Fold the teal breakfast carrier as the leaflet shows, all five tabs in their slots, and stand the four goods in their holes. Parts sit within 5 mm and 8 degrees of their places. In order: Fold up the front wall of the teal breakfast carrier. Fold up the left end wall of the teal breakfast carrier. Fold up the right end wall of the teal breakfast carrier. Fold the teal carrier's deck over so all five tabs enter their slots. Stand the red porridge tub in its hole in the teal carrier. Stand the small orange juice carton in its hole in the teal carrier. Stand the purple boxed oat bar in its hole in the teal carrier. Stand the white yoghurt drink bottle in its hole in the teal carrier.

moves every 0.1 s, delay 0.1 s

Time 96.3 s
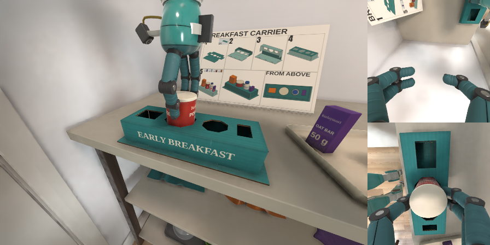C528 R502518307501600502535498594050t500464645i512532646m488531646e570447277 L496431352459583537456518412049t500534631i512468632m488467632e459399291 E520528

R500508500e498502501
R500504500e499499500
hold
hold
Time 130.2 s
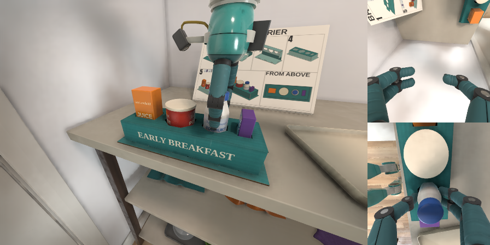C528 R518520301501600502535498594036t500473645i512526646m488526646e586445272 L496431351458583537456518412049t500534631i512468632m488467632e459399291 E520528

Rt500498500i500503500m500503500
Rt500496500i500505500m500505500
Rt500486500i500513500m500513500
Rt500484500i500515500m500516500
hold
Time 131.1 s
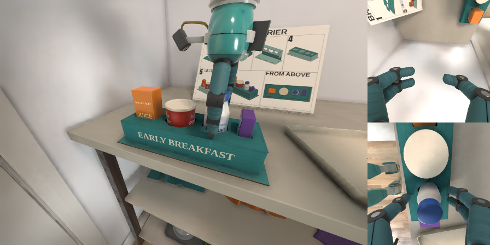C528 R518520301501600502535498594073t500454645i512544646m488545646e586445272 L496431351458583537456518412049t500534631i512468632m488467632e459399291 E520528

R500478500
R502460500
R508454497
R516456494
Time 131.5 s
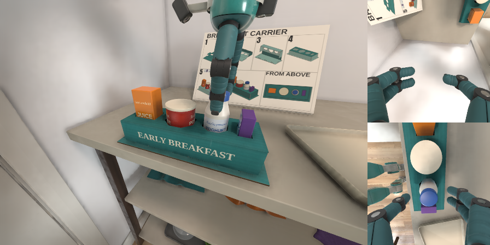C528 R519508300501600502535498594073t500454645i512544646m488545646e586440270 L496431351458583537456518412049t500534631i512468632m488467632e459399291 E520528

R528464490e525480480
R535473487e530483476
R530482489
R519489493
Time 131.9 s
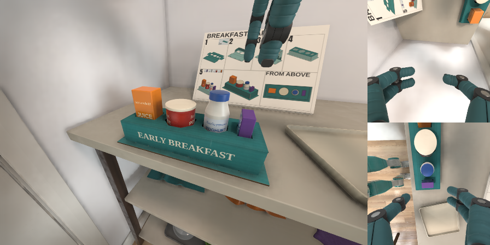C528 R531494296501600503535497594073t500454645i512544646m488545646e596432262 L496431351458583537456518412049t500534631i512468632m488467632e459399291 E520528

R508495496
R502498499
hold
hold
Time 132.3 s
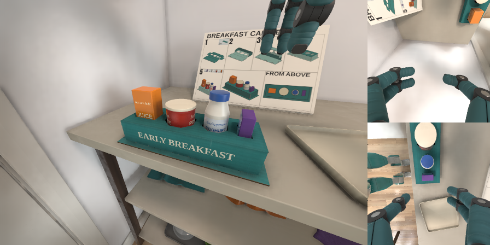C528 R535492294501600502535498594073t500454645i512544646m488545646e601430258 L496431351458583537456518412049t500534631i512468632m488467632e459399291 E520528

hold
hold
hold
hold
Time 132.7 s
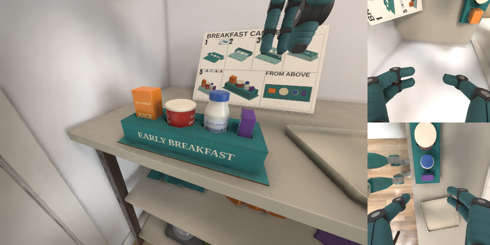C528 R535492294501600502535498594073t500454645i512544646m488545646e601430258 L496431351458583537456518412049t500534631i512468632m488467632e459399291 E520528

hold
hold
hold
hold
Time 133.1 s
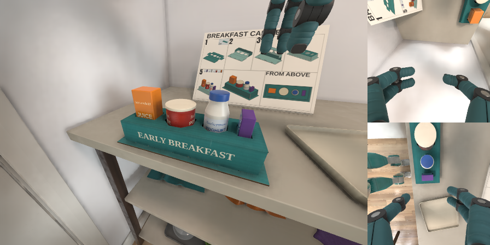C528 R535492294501600502535498594073t500454645i512544646m488545646e601430259 L496431351458583537456518412049t500534631i512468632m488467632e459399291 E520528

done
